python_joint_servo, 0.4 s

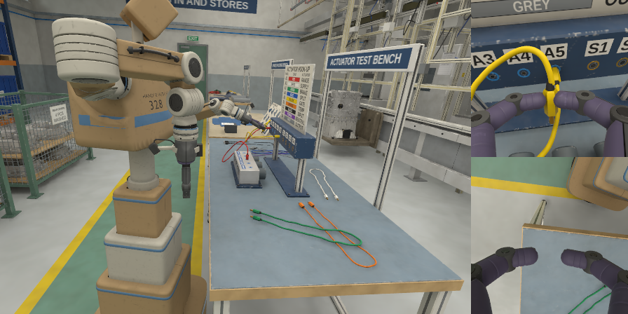R joints 113 60 -109 130 -84 8 51, 297 -354 241, 1 0 -100, -29 96 -1, 22, tips 0 -20 130, 0 19 131. L joints -4 39 14 120 -31 -47 148, 493 451 262, 90 12 -42, 12 -99 -1, 7, tips 0 12 130, 0 -11 130. Torso joints 594. Base. Camera 479 -947 550, -9 94 -32, 99 12 5
right.servo_j([1.969, 1.055, -1.899, 2.261, -1.463, 0.148, 0.888])
right.gripper.move(0.022)
right.move_thumb(0.000, -0.020, 0.130)
right.move_index(0.000, 0.019, 0.131)
left.servo_j([-0.072, 0.689, 0.246, 2.090, -0.537, -0.814, 2.580])
left.gripper.move(0.007)
left.move_thumb(0.000, 0.012, 0.130)
left.move_index(0.000, -0.011, 0.130)
torso.move(0.594)
base.move(0.000, 0.000, 0.000)

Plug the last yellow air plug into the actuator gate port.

left.servo_j([-0.294, 0.190, -0.025, 2.030, 0.247, -0.309, 1.745])
left.gripper.move(0.000)
left.move_thumb(0.000, -0.001, 0.121)
left.move_index(0.000, 0.007, 0.118)
